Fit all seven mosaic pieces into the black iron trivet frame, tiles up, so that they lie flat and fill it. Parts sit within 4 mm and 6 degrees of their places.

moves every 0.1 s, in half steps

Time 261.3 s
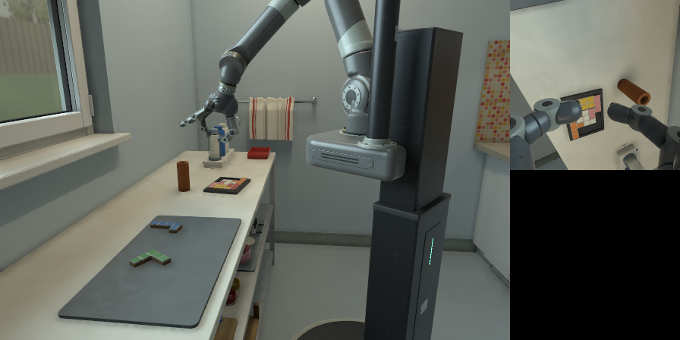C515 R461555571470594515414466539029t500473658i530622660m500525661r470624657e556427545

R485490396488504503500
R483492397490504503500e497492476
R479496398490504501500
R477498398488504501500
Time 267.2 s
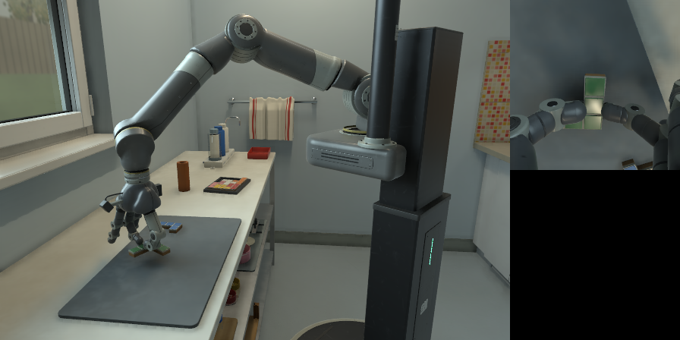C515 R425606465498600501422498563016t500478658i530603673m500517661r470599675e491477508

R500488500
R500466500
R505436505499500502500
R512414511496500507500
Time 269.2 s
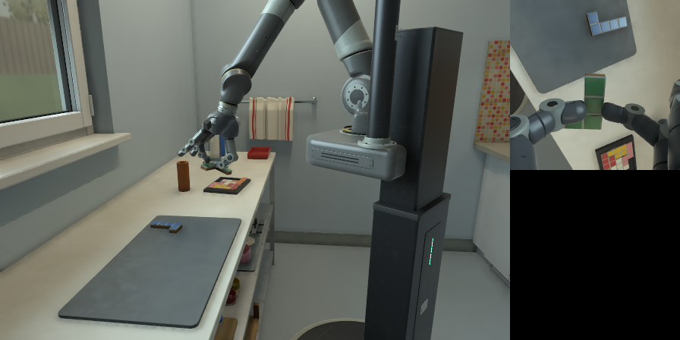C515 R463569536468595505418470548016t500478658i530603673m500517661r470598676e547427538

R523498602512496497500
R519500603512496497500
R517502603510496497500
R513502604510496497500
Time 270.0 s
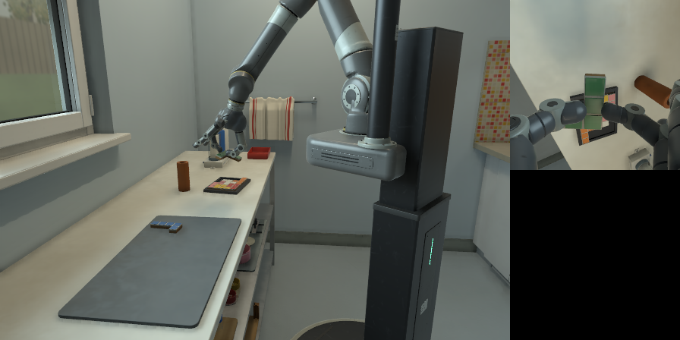C515 R468571583472595516413468537016t500478658i530603673m500517661r470598676e552432555

R495510605507496496500
R490512603505494495500e497540563
R485516602502494491500e495550570
R483520602499496490500e489558570
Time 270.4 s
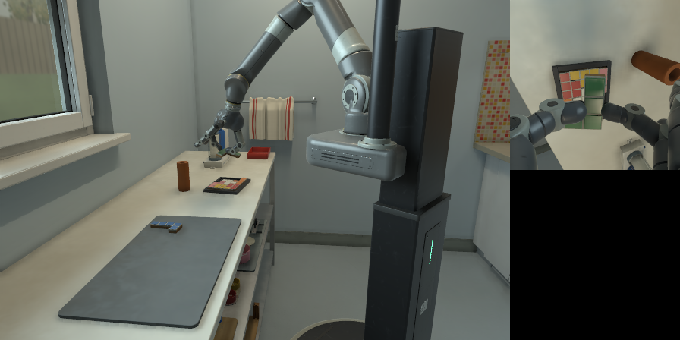C515 R466574606477596518410472532016t500478658i530603673m500517661r470598676e551441569

R481526601496496487500e480566570
R478532598494494485500e472578570
R476540592491494484500
R477550579487496485500
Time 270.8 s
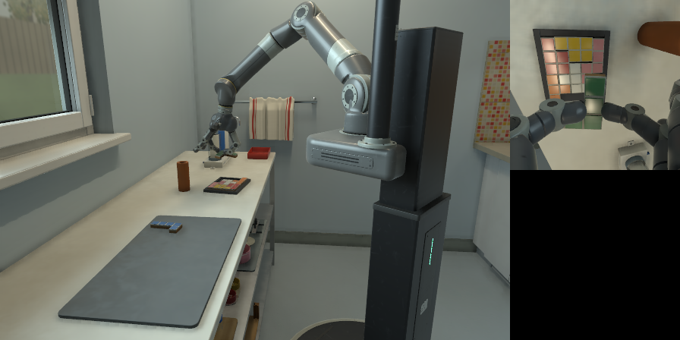C515 R462581628488599511406485530016t500478658i530603673m500517661r470598676e545459585

R477560567487496485500
R483578551488496487500
R488588532491498490500
R495580518496500495500
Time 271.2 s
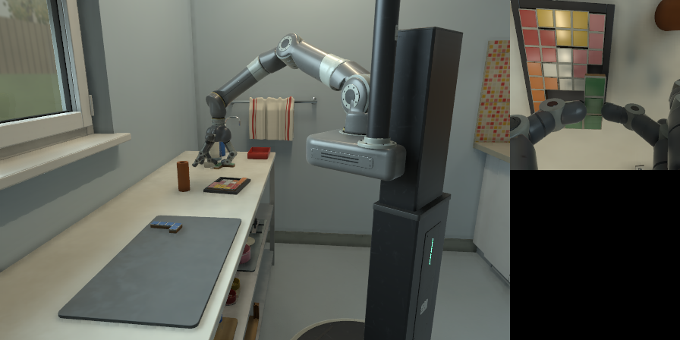C515 R458598639498600500404498528016t500478658i530603673m500517661r470598676e533483593

R498560507
R498538501
R500522500
R500512500
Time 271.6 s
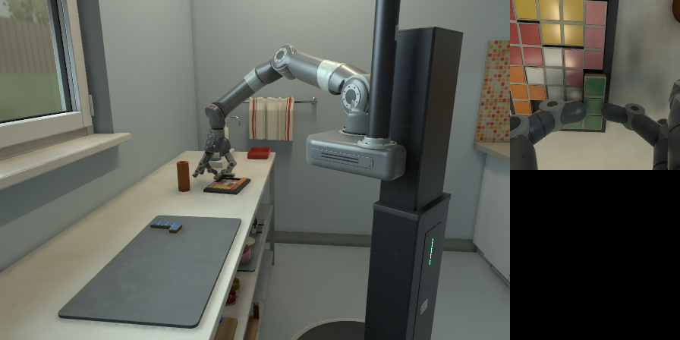C515 R457608640499600500404499528016t500478658i530603673m500517661r470598676e531490594

R500504500500500500500
hold
hold
R502502499
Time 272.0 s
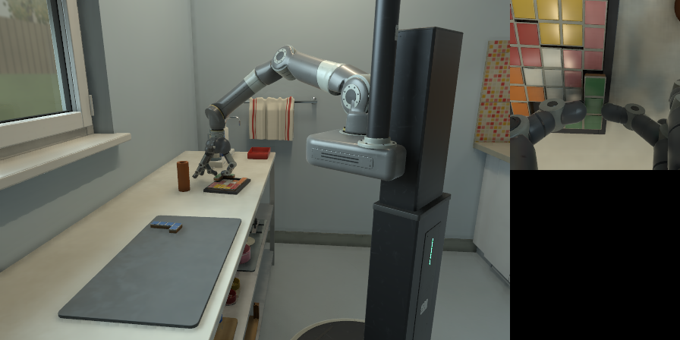C515 R457609640499600500404499528016t500478658i530603673m500517661r470598676e530490594

R502506499502500501500
R500510500
R500510500
R501508496
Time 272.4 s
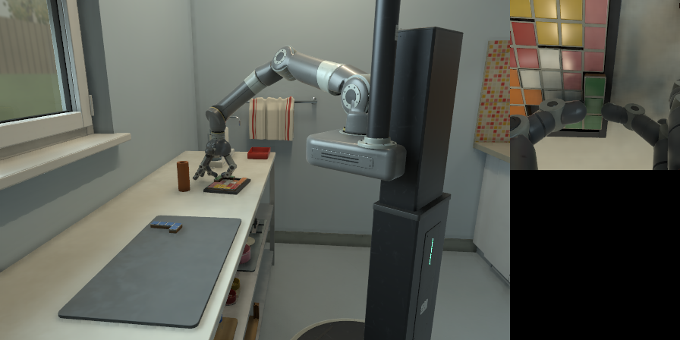C515 R458611640498600501404498528016t500478658i530603673m500517661r470598676e531491594

R502504493
R503506495
R501510498
R498508501
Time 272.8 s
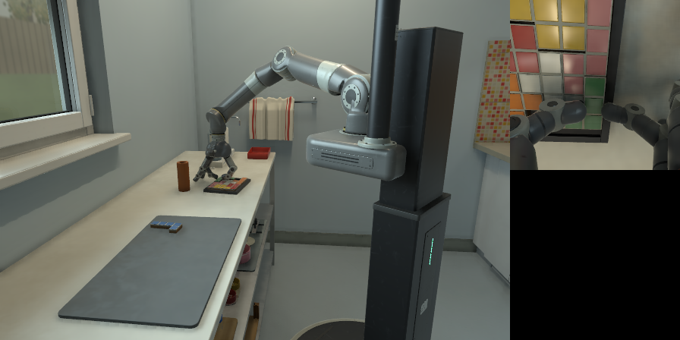C515 R458613639498600501404498528016t500478658i530603673m500517661r470598676e531491595

R496502501
hold
hold
Rt500507496i500504498m500489494r500501499
Rt500502499i500501499m500496498r500500499
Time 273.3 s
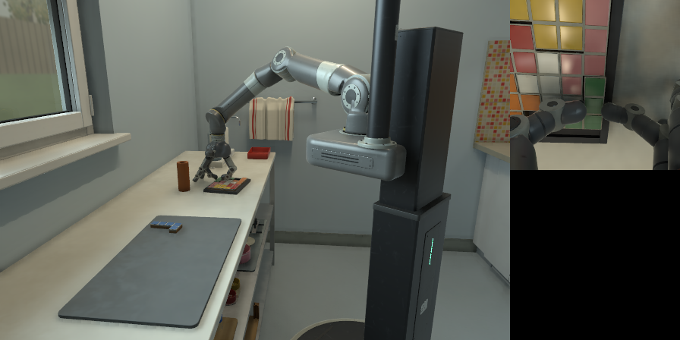C515 R458613639498600501404498528016t500478658i530604673m500517661r470598675e530492595

Rt500499500i500501500m500501500r500500501
Rt500498500i500499501m500502500r500500501
Rt500496500i500496503m500504500r500499501
Rt500497500i500504497m500505500r500505496
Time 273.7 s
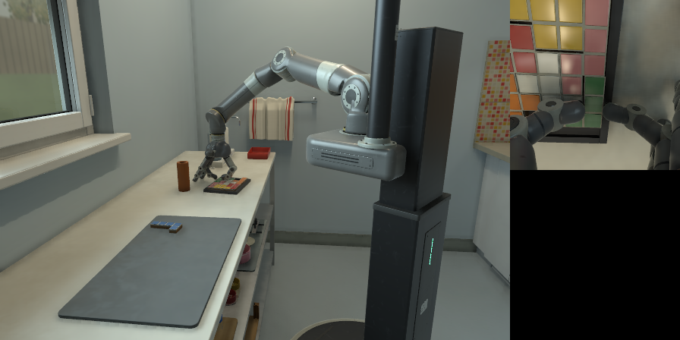C515 R458613639498600501404498528021t500476658i530603673m500520661r470595678e530492594

Rt500499500i500511492r500513492
Ri500514491r500525483
Ri500521485r500519487
Ri500515488r500513490
